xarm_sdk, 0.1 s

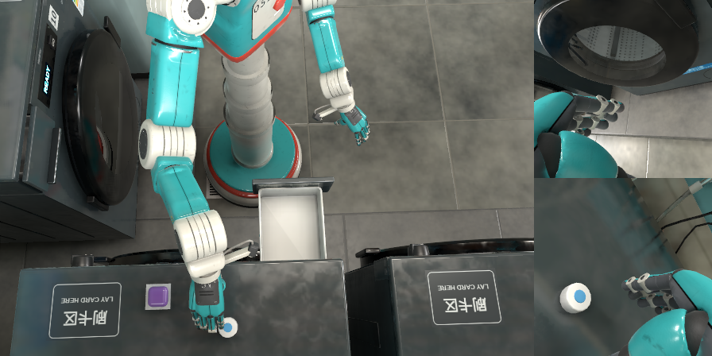R 369 -432 1050, 3 -3 -100, 71 -70 4, 63, tips 10 -8 81, 14 69 82, 3 70 83, -8 70 80, -19 69 68. L 299 55 762, 0 0 -100, -100 0 0, 63, tips 10 8 81, 14 -69 82, 3 -70 83, -8 -70 80, -19 -69 68. Camera 423 -383 1775, -18 20 -96, 73 68 1
right.set_servo_cartesian([369.3, -432.5, 1049.7, 177.8, -0.1, 45.2])
right.set_gripper_position(850)
right.move_thumb(9.8, -7.7, 81.3)
right.move_index(13.9, 69.4, 82.1)
right.move_middle(2.6, 69.8, 82.7)
right.move_ring(-8.3, 70.1, 80.3)
right.move_little(-18.6, 68.7, 67.6)
left.set_servo_cartesian([299.1, 55.4, 761.7, 179.8, 0.1, -90.1])
left.set_gripper_position(850)
left.move_thumb(9.9, 7.6, 81.3)
left.move_index(13.9, -69.4, 82.1)
left.move_middle(2.7, -69.7, 82.7)
left.move_ring(-8.3, -70.3, 80.2)
left.move_little(-18.6, -68.6, 67.6)

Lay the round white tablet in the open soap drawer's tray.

right.set_servo_cartesian([369.7, -432.4, 1047.0, 177.7, -0.1, 45.2])
right.move_thumb(9.8, -7.6, 81.3)
left.set_servo_cartesian([299.6, 55.1, 759.2, 179.9, 0.0, -90.1])
